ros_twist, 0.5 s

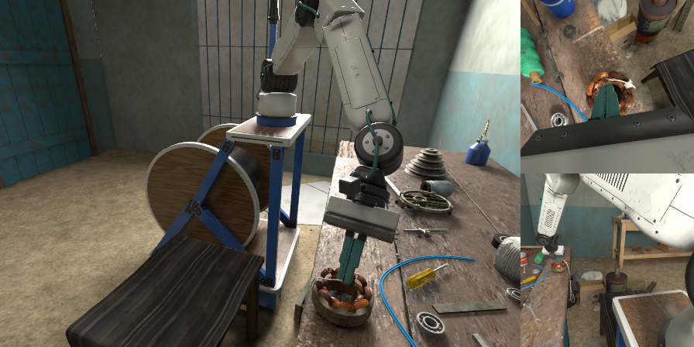R 558 -781 751, -12 -56 -82, -98 22 0, 1. Camera 525 -1166 1074, -28 88 -38, 95 31 3

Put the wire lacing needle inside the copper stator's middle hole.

twist: {linear: {x: -0.001, y: -0.001, z: -0.048}, angular: {x: 0.00, y: 0.00, z: 0.00}}
gripper: {position: 0.013}
